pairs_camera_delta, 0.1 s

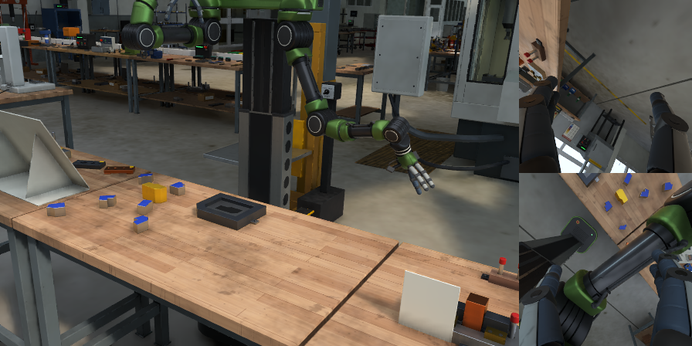R -310 -637 2019, -6 98 20, -93 1 -35, 126, tips 0 -74 146, 12 72 147, -12 72 147. L 589 55 1758, 44 88 -18, 9 16 98, 126, tips 0 75 145, 12 -74 147, -12 -74 147. Base. Camera 1621, 2 -95 -32

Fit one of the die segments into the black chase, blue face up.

R: position x=+5 y=+13 z=-15 rotation rx=-1.2 ry=+5.2 rz=-4.7 grip=-19 thumb thumb_x=+0 thumb_y=+11 thumb_z=+0 index index_x=+0 index_y=-11 index_z=+0 middle middle_x=+0 middle_y=-11 middle_z=+0 | L: position x=+0 y=+0 z=+0
